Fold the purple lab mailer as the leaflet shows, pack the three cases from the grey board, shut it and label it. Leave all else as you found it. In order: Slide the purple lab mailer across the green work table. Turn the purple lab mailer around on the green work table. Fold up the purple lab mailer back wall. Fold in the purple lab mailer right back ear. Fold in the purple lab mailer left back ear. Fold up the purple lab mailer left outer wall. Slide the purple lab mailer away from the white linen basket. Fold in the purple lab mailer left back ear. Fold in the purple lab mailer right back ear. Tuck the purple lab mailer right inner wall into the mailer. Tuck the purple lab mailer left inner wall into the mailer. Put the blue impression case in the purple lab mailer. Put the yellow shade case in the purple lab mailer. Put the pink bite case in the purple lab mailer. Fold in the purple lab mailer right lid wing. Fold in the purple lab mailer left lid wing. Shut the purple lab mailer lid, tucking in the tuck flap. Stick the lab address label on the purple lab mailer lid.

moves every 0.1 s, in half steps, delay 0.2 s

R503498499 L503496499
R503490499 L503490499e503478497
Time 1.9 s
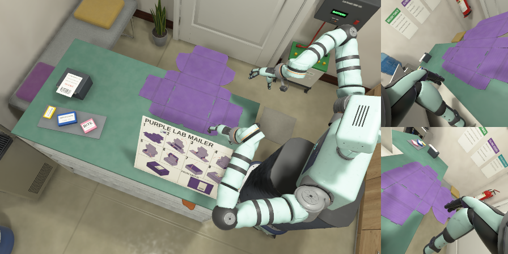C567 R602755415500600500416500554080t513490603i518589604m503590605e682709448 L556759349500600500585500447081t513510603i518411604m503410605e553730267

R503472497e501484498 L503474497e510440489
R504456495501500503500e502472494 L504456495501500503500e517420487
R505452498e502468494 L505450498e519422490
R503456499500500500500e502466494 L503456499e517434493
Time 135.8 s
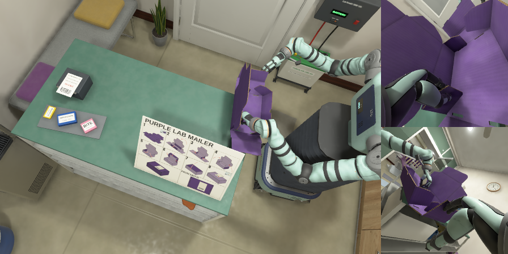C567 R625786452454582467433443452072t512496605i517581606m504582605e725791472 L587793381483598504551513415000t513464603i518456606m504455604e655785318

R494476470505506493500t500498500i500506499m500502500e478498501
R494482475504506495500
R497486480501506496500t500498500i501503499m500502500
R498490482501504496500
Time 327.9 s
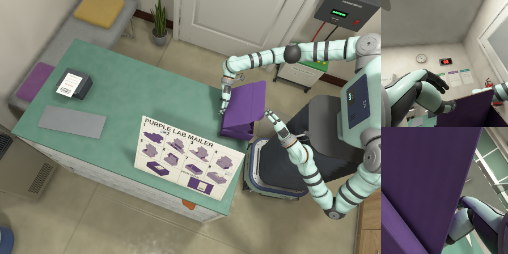C567 R564792402480594472493470405080t513489603i518589604m503590605e642745451 L605743375463539584561579491027t512481604i518441605m503441605e677781291

L503506544
L503500514
hold
hold
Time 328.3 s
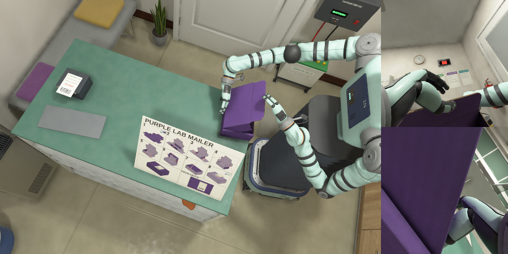C567 R564792402480594472493470405080t513489603i518589604m503590605e642745452 L605744389462539584560579491027t512481604i518441605m503441605e677783303

L496512505499502504500t500498500i500502500m500502500
L490524516500500506500t501495499i500504499
L489526517502500507500t500498500i500502500m500502500
L491522514500500506500t500495499i500504499m500502499
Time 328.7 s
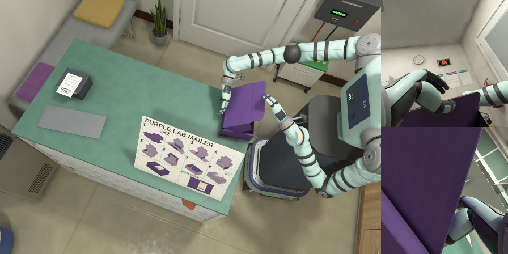C567 R564792402480594472493470405080t513489603i518589604m503590605e642745452 L604746390461538584559580490026t513480604i518442605m503441605e676783303

L495512507t501485496i500510497m500506498
L501502503499500502500t500501500i500499500m501500500
Lt501493498i500504499m500503499
L503496499t501489496i499508498m500505499
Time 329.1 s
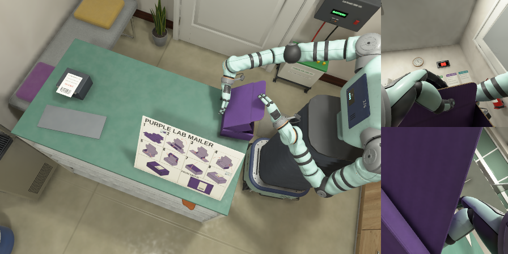C567 R564792402480594472493470405080t513489603i518589604m503590605e642745452 L602750393460537584556582491011t513471602i518449603m503445604e676783303

Lt503477490i499516494m500509497
Lt503477489i499516493m500509497
Lt502480490i500516493m501508497
Li500517492
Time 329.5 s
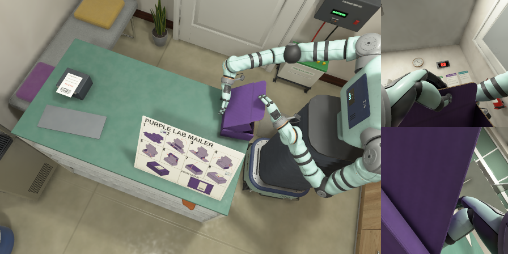C567 R564792402480594472493470405080t513489603i518589604m503590605e642745452 L602750393460537584556583490000t514463600i516452603m503452602e676783303

Lt502481490i502519492m500506498
Lt503480489m500507498
Lt502479488i499520490m500508497
Lt502478488i500521490
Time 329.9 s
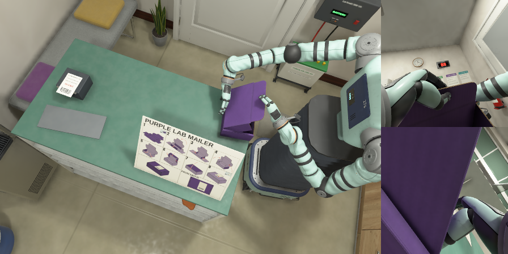C567 R564792402480594472493470405080t513489603i518589604m503590605e642745452 L602750393460537584556583491000t514462601i517452604m504453603e676783303

L502500501501500503500
L509508499503500516500
L516518497504500529500
L518522498507500534500
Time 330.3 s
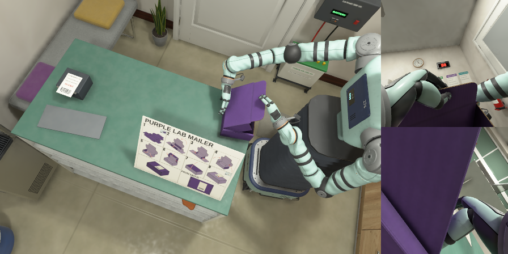C567 R564792402480594472493470405080t513489603i518589604m503590605e642745451 L602751392458534584551586492000t515462601i517453604m504454603e677783302

L518522498506500536500
L518522498506500536500
L515522499506500536500
L509518499506500536500i499522488
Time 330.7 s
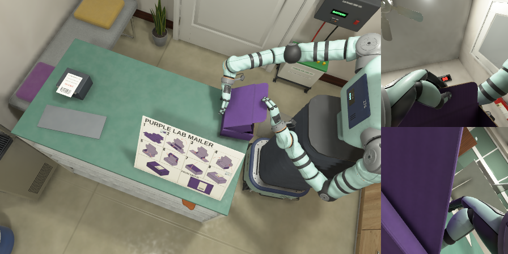C567 R564792402480594472493470405080t513489603i518589604m503590605e642745451 L606755392451517585526596496000t515462601i517452605m504455603e679783299

L504516499506502536500
L497512501504502531500
L490508503502500524500
L486504503503500516500e481500517
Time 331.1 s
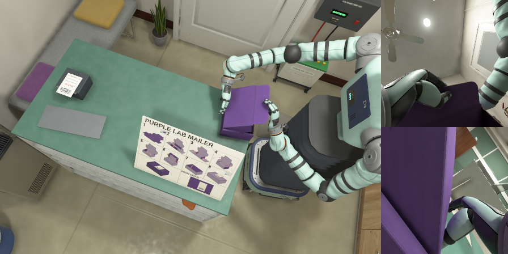C567 R564792402480594472493470405080t513489603i517589604m503590605e642745451 L607758392449500586501600500000t517461601i517452605m504455603e675782299

Ri502500500 L482502502502500511500t498480488i499524487m500506497
L482508504500498511500
L483514505499498508500t496482490i499526486m500507497
Ri504502500 L484516503t499482488i499524488
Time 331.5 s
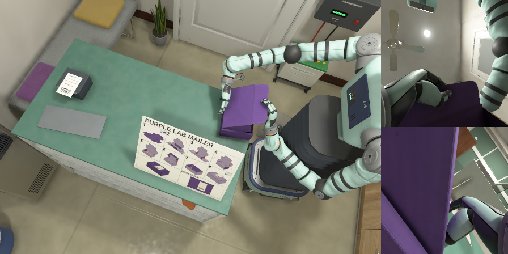C567 R564791402480594472492470405080t511489603i515587605m503590605e641745451 L605759392450493586489599502000t519458599i518449605m503454603e672782301

Rt502500500i504503499 L484518503499498502500
Ri505503499 L483518500498498499500
Rt503500500 L485516501498498495500t496486492
L487514502
